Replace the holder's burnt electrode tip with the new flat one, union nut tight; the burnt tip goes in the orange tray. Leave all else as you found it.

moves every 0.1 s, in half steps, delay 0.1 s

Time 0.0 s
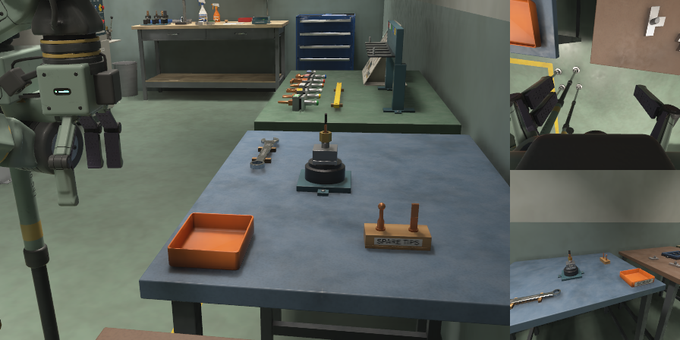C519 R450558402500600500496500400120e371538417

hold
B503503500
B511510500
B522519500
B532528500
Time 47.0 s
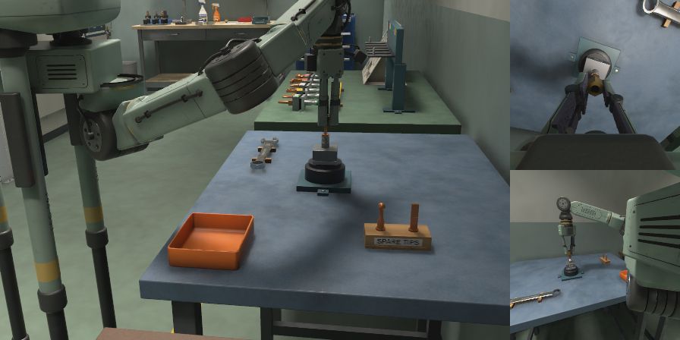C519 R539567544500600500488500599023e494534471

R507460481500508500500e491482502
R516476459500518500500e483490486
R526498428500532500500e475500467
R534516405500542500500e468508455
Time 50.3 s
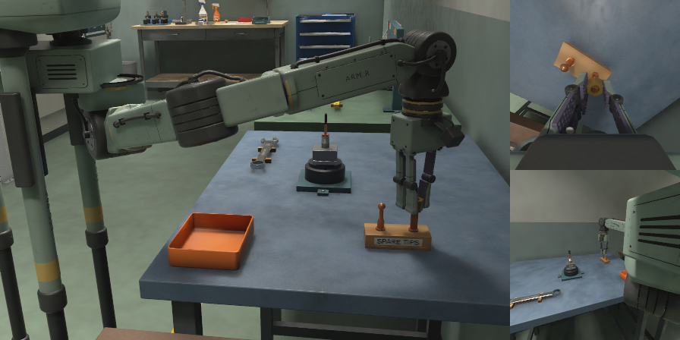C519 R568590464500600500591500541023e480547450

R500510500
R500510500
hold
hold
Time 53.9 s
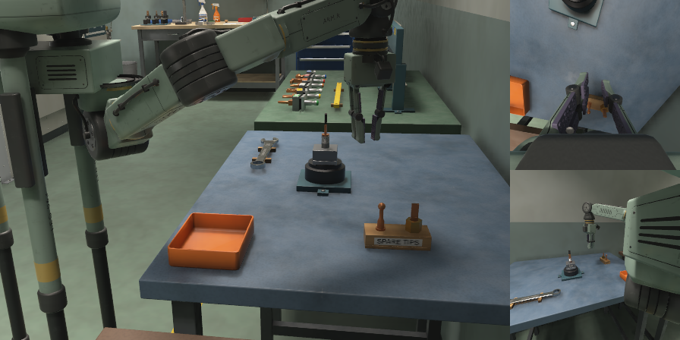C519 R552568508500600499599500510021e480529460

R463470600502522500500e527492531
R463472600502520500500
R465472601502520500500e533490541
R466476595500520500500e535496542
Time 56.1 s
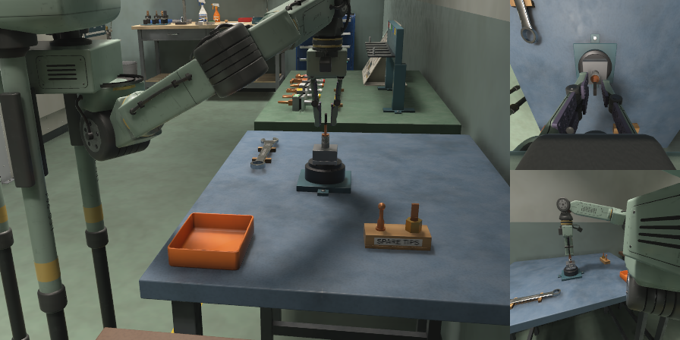C519 R539571544500600500599500483021e491530470

hold
hold
hold
hold
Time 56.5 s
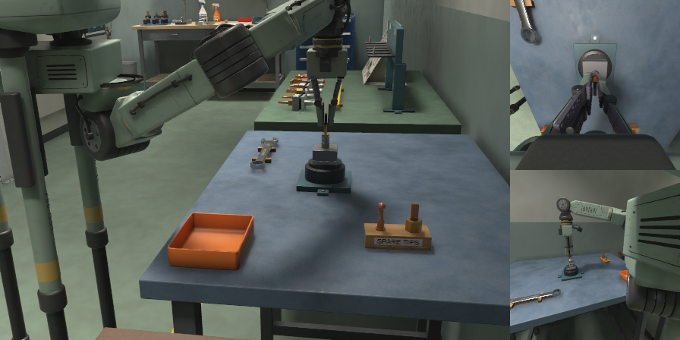C519 R539571544500600500599500483004e491530470

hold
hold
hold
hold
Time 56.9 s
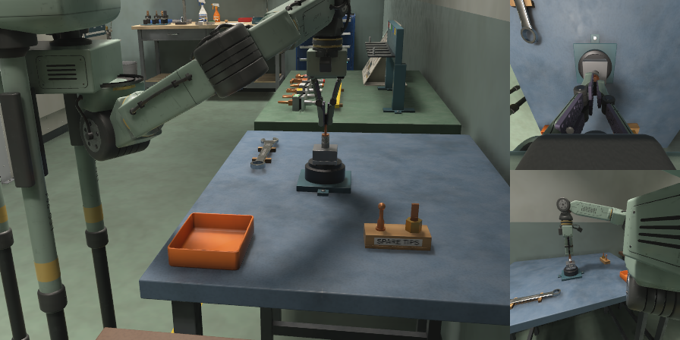C519 R539571544500600500599500483004e491530470

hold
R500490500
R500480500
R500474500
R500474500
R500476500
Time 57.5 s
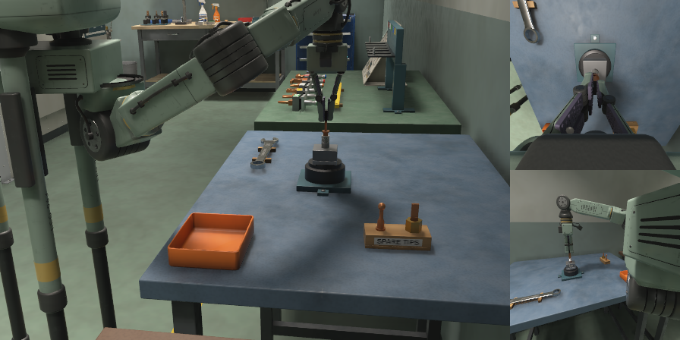C519 R539568544500600500599500483005e491529471

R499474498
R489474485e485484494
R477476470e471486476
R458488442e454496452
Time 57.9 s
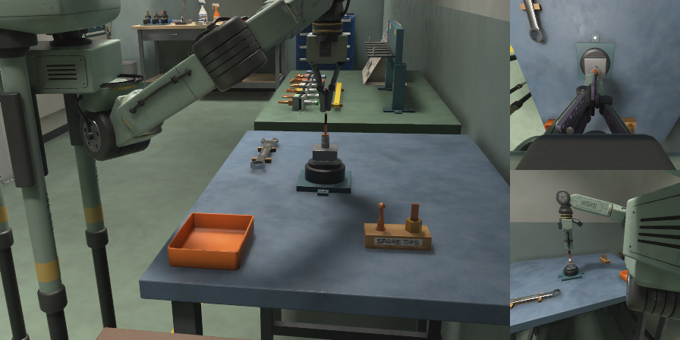C519 R538562542500600500599500483000e488526469

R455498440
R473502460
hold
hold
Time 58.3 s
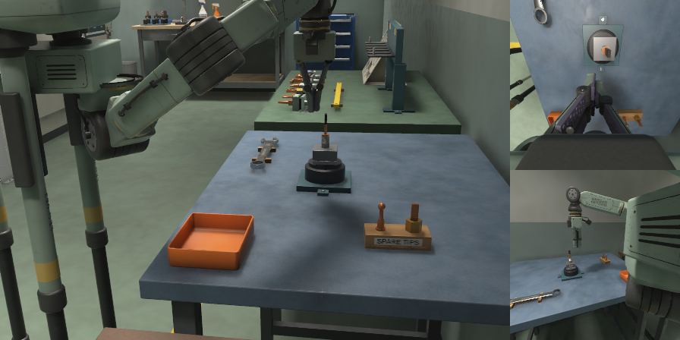C519 R531561533500600500599500483000e482527462

R509502513500500500522
R517502525500500500500
R529504540
R536504548
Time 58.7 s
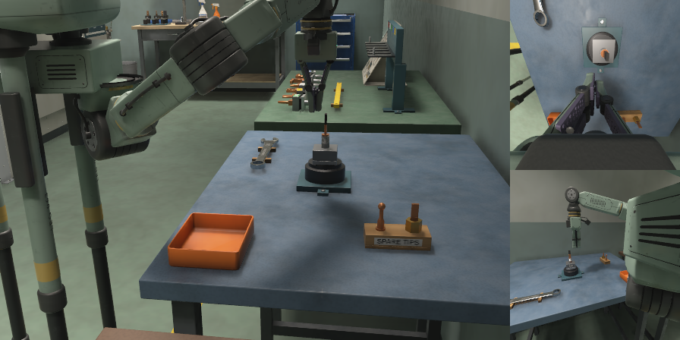C519 R533562536500600500599500483007e486527466

R529504542e529492540
R520502529
R511500515
R505500505
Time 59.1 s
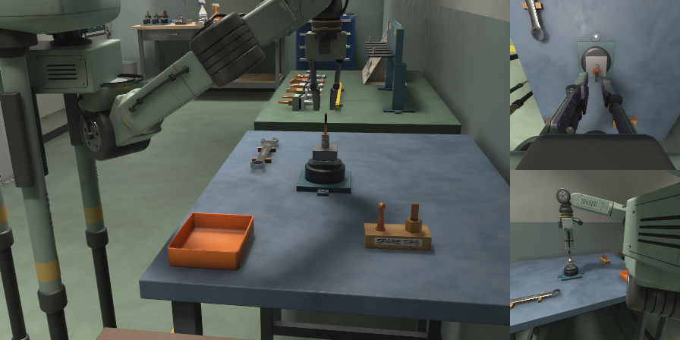C519 R539562544500600500599500483022e490526472

hold
hold
R498514500
R498530500
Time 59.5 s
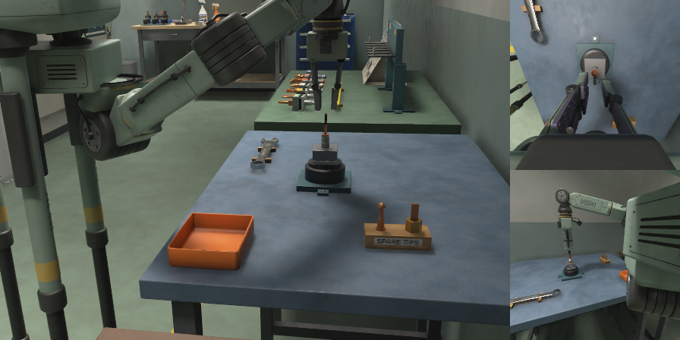C519 R539562544500600500599500483022e490527472

R500542498
R500540498
R500528500e499506494
R500516500
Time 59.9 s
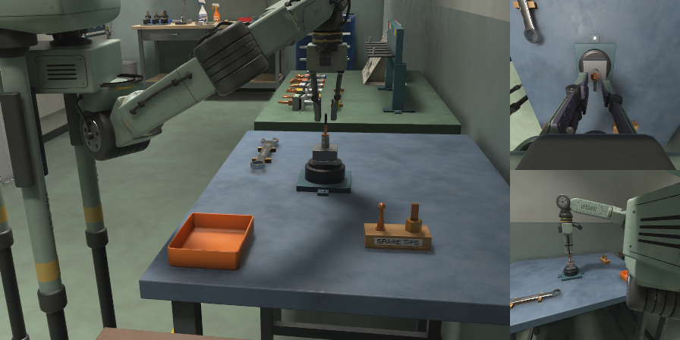C519 R539570544500600500599500483022e491530470

hold
hold
hold
R500500500500500500478
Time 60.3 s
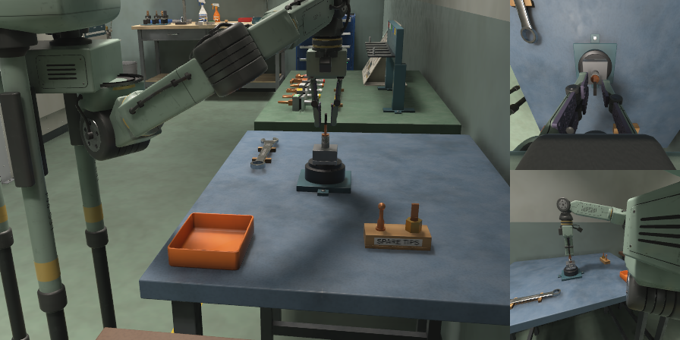C519 R539571544500600500599500483022e491530470

hold
hold
hold
hold
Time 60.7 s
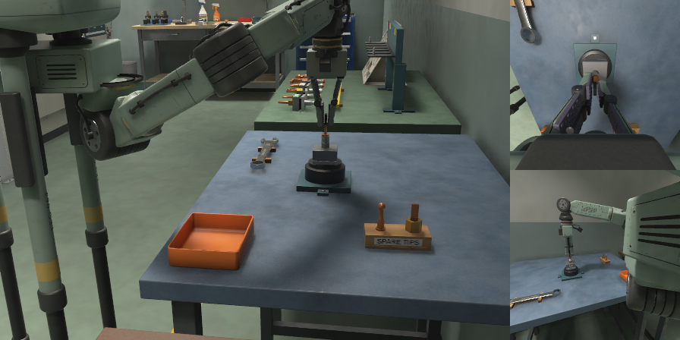C519 R539571544500600500599500483004e491530470

hold
hold
hold
hold
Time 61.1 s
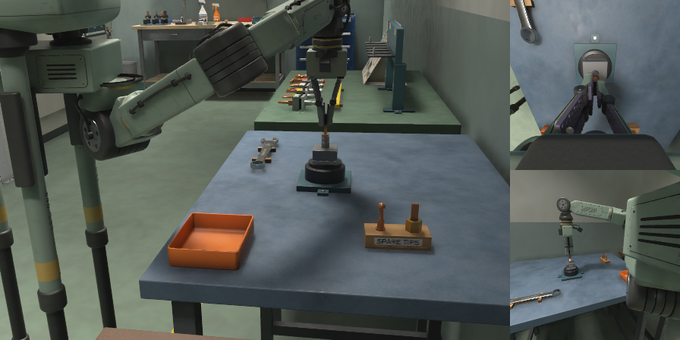C519 R539571544500600500599500483004e491530470

hold
R500490500
R500480500
R500474502
R500474502
R500474500
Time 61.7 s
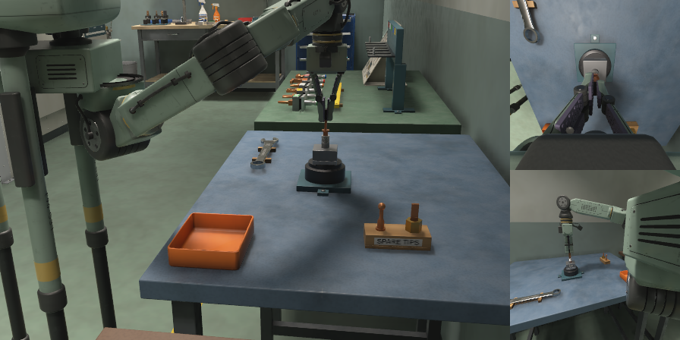C519 R539568544500600500599500483004e491528471

R499472498
R489474485
R477476468e471488476
R458486442e452494451
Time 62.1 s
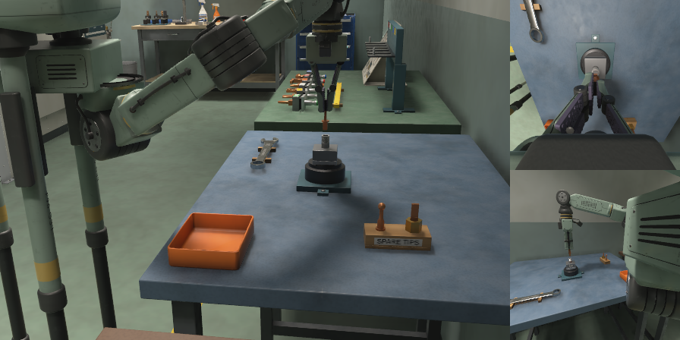C519 R538562542500600500599500483004e488527469

R443496422e439508431
R437506411e431522421
R436510410504500501500e424532422
R436514410508500500500e417544420
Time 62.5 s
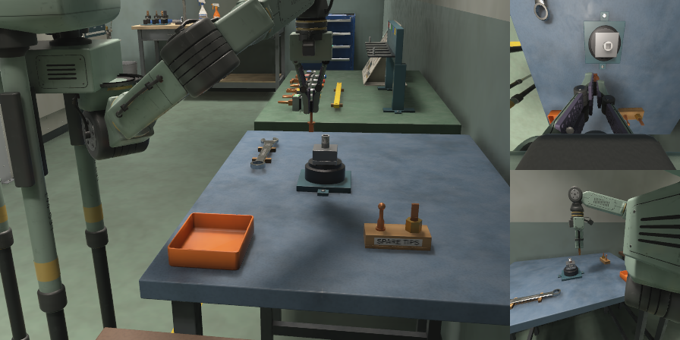C519 R527562526501600501599499483004e474530454

R436516410515500499500e409558418
R437518411519500498500e391556424
R439520413523500497500e375556432
R436522410525500498500e360554443
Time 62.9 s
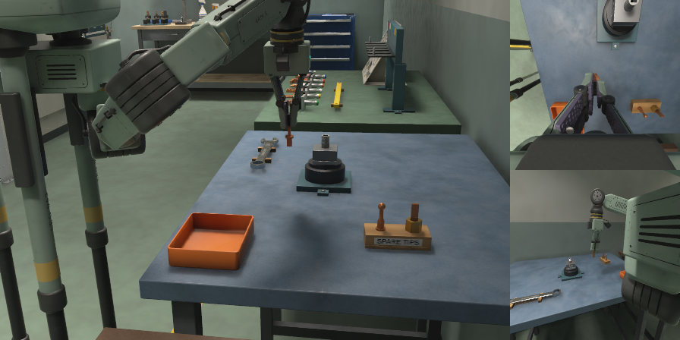C519 R513565508503599512599499483004e452542438

R439522413527500498500e364556458
R437522411528500496500e369570470
R439522413526500496500e370566483
R439522413526500496500e380564495
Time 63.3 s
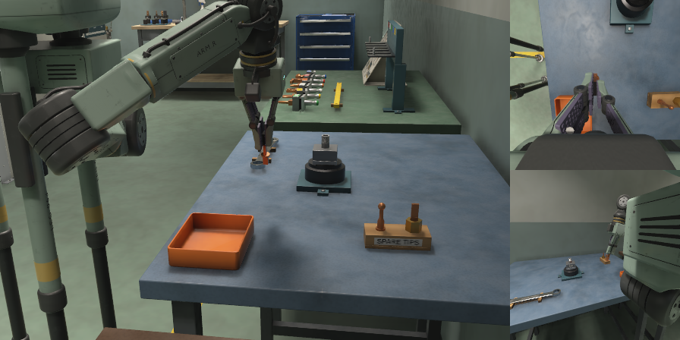C519 R501570490506595531598499483004e424555431

R440522415525500498500e387556505
R439522413526500496500e398554514
R439526413523500497500e406540520
R448540426519500497500e422536522
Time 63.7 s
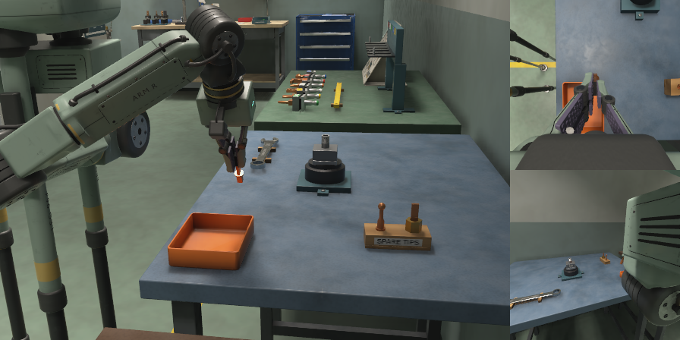C519 R488574473509587548598499482004e402566434

R460556443517500498500
R479556468e459528515
R491544485e470494511
R497524497e482480506
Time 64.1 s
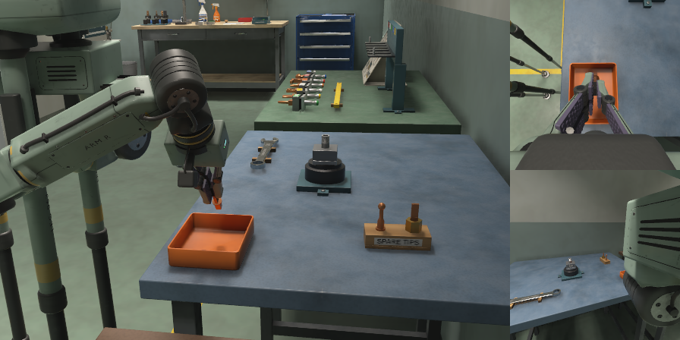C519 R481585462510582557598500482004e392571437

R500508500500500500500e493492502
hold
R500500500
R498504500
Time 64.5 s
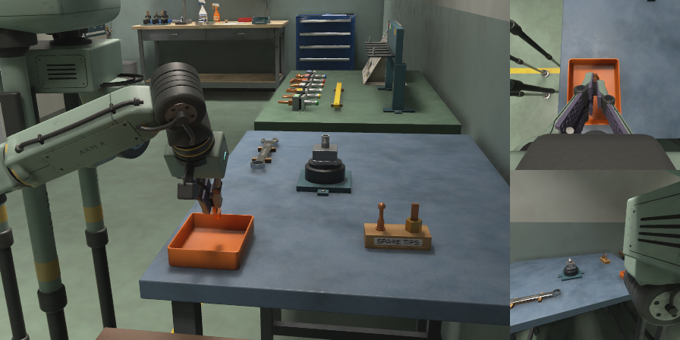C519 R481587462510582557598500482004e392570437

R499520498
R497538497
R497544497e493528504
R497540497e490520506
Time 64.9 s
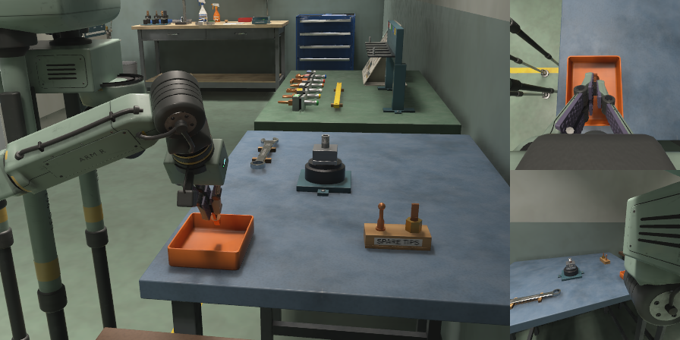C519 R480592462510582557598500482004e390575438

R499526498
R500514500500500500516
R500506500
hold
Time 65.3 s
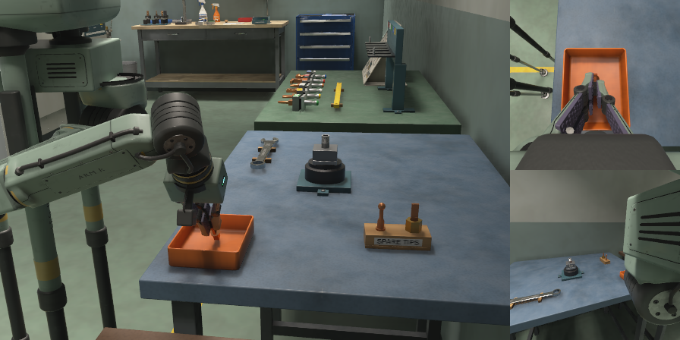C519 R480597462510582557598500482007e390577439

hold
hold
hold
hold
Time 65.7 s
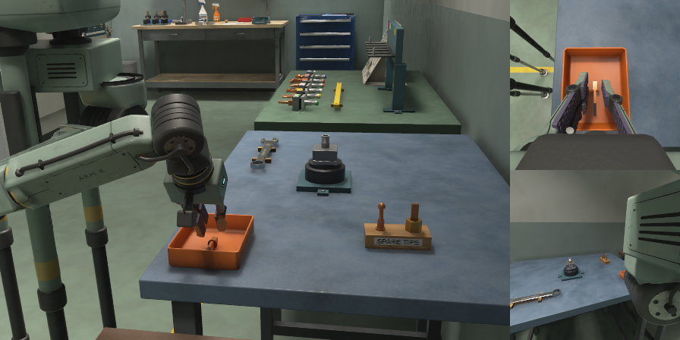C519 R480597462510582557598500482022e390577439

hold
R500484500
R500464500
R500442500e510462494
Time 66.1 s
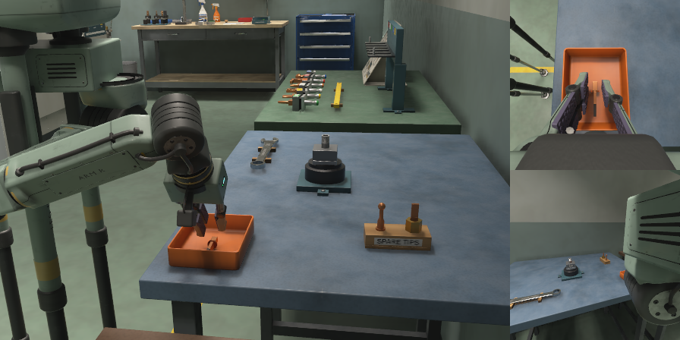C519 R480595462510582557598500482022e390575438

R506432501498502500500
R536438503493516502500e518438492
R569456503487534503500
R597476501482546506500
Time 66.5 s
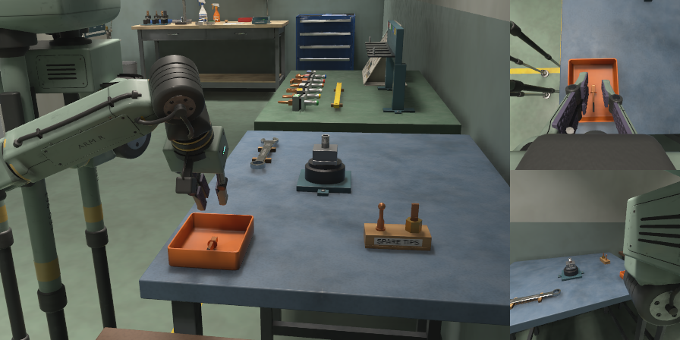C519 R485582462513584553597500475022e394563437

R609490502482554508500e553422492
R615498501481556510500e565414495
R615498501481558512500e574406502
R613498501483558512500
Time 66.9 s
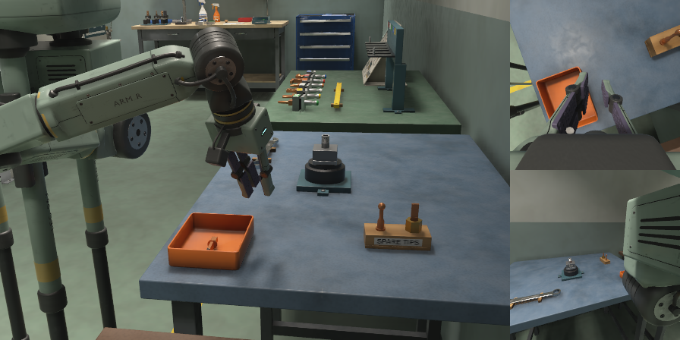C519 R507580462523591534582501442022e408546435

R611498502482558514500e607444501
R613498503484556515500e627480496
R617498502486558517500e644496500
R613498501489558518500e645500513
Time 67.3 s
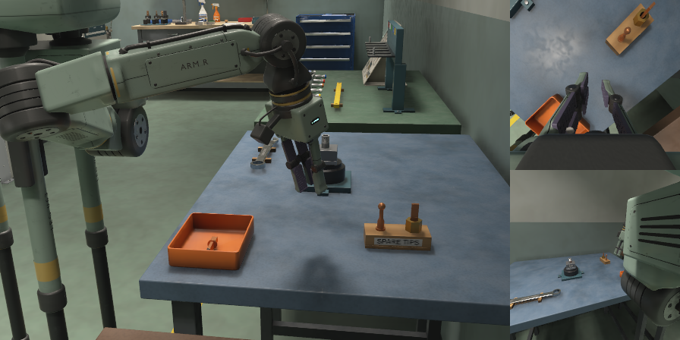C519 R529579463522596515553501415022e433539436

R613498503491558520500e648496528
R611500502493556521500e643482545
R613500503493556521500e643476562
R604508503495554519500e634490568
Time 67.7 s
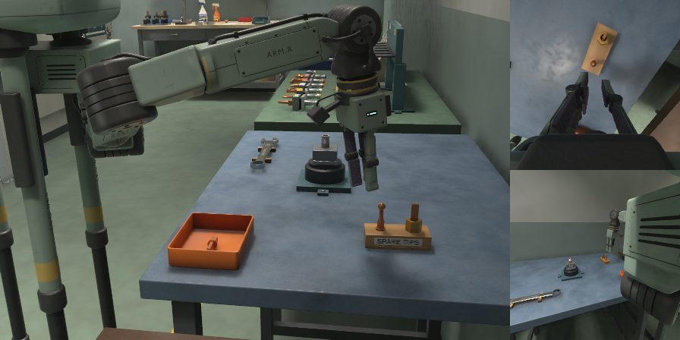C519 R552578463511599503516501401022e463536444

R592518504498548518500e617504568
R561530503499532512500
R531534501497516505500
R507526498498506500500
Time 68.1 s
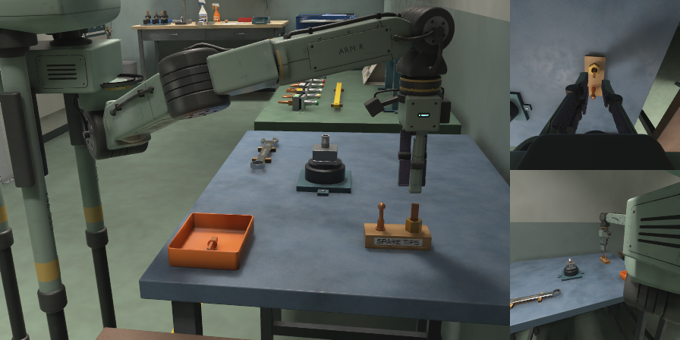C519 R568582464500600501488501401022e480538454

hold
hold
hold
R500516502
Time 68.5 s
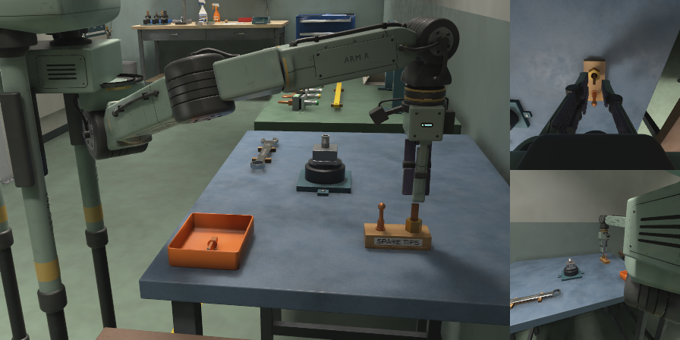C519 R568584464500600500487500401022e480539453

R500532502
R500542502
R500540500
R500528500
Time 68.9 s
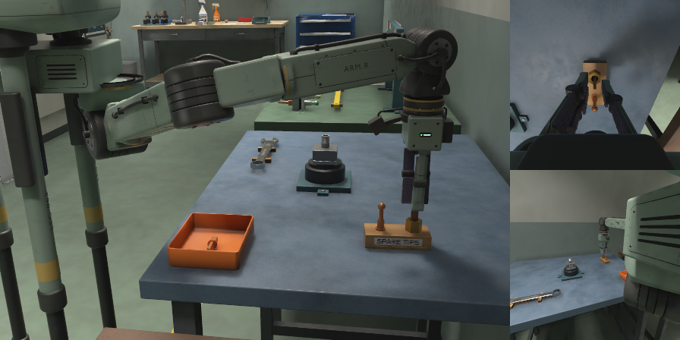C519 R568591464500600500487500401022e479542452

R500516500e498498500
R500506500e500494502
Re500498500
hold
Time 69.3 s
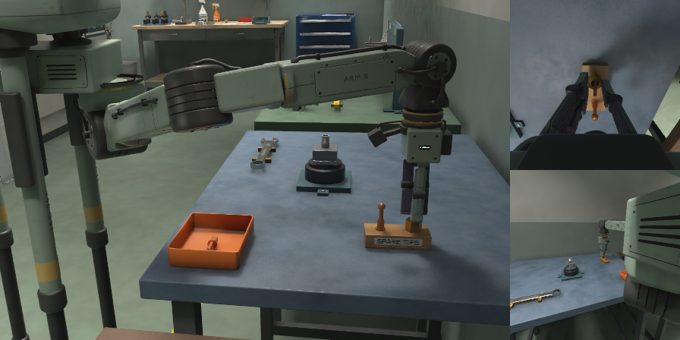C519 R568594464500600500487500401022e479542451

R500500500500500500478
hold
hold
hold
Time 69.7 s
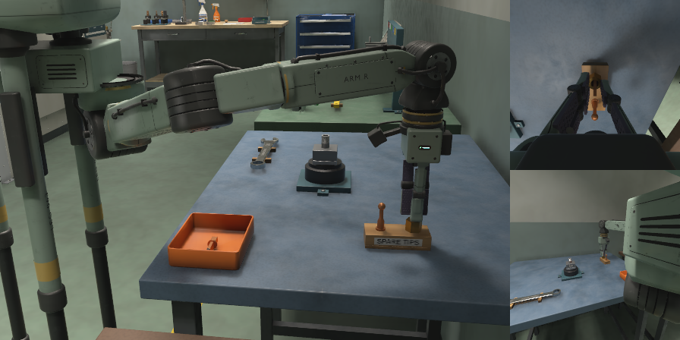C519 R568594464500600500487500401011e479542451

hold
hold
hold
hold
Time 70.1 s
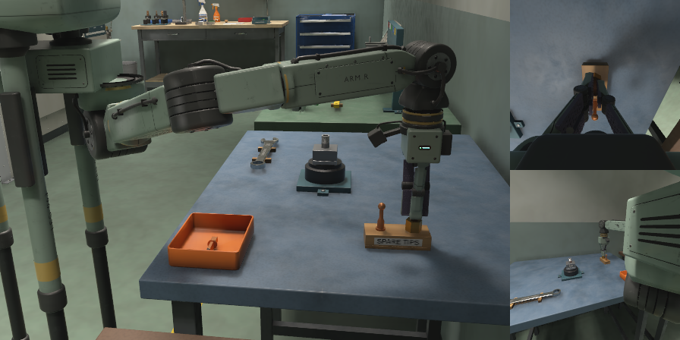C519 R568594464500600500487500401004e479542451

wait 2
R500488500
R500474500
R500456500
R500442500
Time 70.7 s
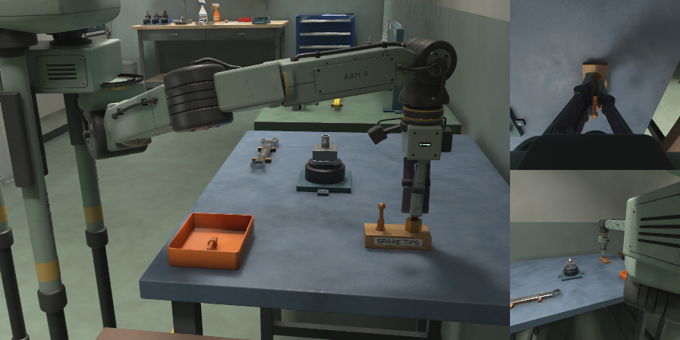C519 R568590464500600500487500401004e479541452

R500424500e505464522
R499414506500498500500e506460526
R488424530498484500500e500464518
R477448558498468500500e494472509
